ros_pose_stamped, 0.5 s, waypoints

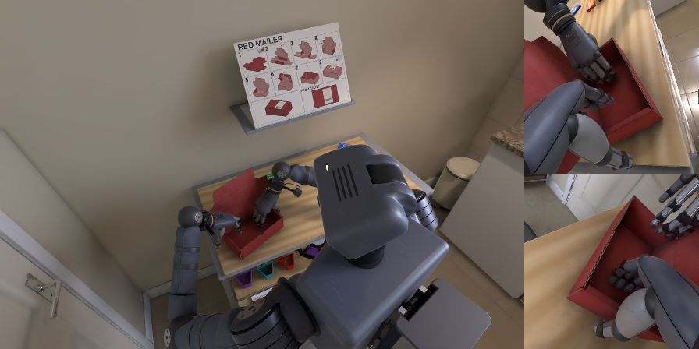R 489 -82 33, 1 -9 -100, -9 99 -9, 60, tips 15 9 125, 21 84 125, 4 84 125, -12 85 122, -28 87 109. L 476 112 99, 0 3 -100, -14 99 3, 84, tips 15 2 125, 21 -96 127, 4 -98 125, -12 -98 122, -28 -89 108. Base. Camera -89 298 940, 62 -39 -69, -59 -81 -7
right_pose: {position: {x: 0.4891, y: -0.0821, z: 0.0325}, orientation: {x: -0.045, y: 0.998, z: -0.045, w: 0.003}}
right_gripper: {position: 0.0603}
right_thumb: {thumb_x: 0.0151, thumb_y: 0.0091, thumb_z: 0.1246}
right_index: {index_x: 0.0211, index_y: 0.0844, index_z: 0.1253}
right_middle: {middle_x: 0.0043, middle_y: 0.0844, middle_z: 0.1250}
right_ring: {ring_x: -0.0125, ring_y: 0.0851, ring_z: 0.1216}
right_little: {little_x: -0.0276, little_y: 0.0869, little_z: 0.1093}
left_pose: {position: {x: 0.4760, y: 0.1119, z: 0.0994}, orientation: {x: 0.071, y: -0.997, z: -0.016, w: 0.000}}
left_gripper: {position: 0.0837}
left_thumb: {thumb_x: 0.0149, thumb_y: 0.0018, thumb_z: 0.1250}
left_index: {index_x: 0.0213, index_y: -0.0955, index_z: 0.1272}
left_middle: {middle_x: 0.0038, middle_y: -0.0984, middle_z: 0.1254}
left_ring: {ring_x: -0.0121, ring_y: -0.0978, ring_z: 0.1217}
left_little: {little_x: -0.0282, little_y: -0.0894, little_z: 0.1080}
base: {forward: 0.0000, left: 0.0000, turn_left: 0.000}

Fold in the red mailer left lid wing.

right_pose: {position: {x: 0.4896, y: -0.0875, z: 0.0215}, orientation: {x: -0.045, y: 0.997, z: -0.062, w: 0.002}}
right_gripper: {position: 0.0580}
right_thumb: {thumb_x: 0.0153, thumb_y: 0.0090, thumb_z: 0.1246}
right_index: {index_x: 0.0204, index_y: 0.0790, index_z: 0.1263}
right_middle: {middle_x: 0.0033, middle_y: 0.0844, middle_z: 0.1250}
right_little: {little_x: -0.0275, little_y: 0.0874, little_z: 0.1095}
left_pose: {position: {x: 0.4736, y: 0.1026, z: 0.1811}, orientation: {x: 0.294, y: -0.954, z: 0.051, w: -0.030}}
left_gripper: {position: 0.0444}
left_thumb: {thumb_x: 0.0150, thumb_y: -0.0195, thumb_z: 0.1243}
left_index: {index_x: 0.0213, index_y: -0.0783, index_z: 0.1255}
left_middle: {middle_x: 0.0038, middle_y: -0.0749, middle_z: 0.1254}
left_ring: {ring_x: -0.0121, ring_y: -0.0745, ring_z: 0.1217}
left_little: {little_x: -0.0273, little_y: -0.0732, little_z: 0.1093}
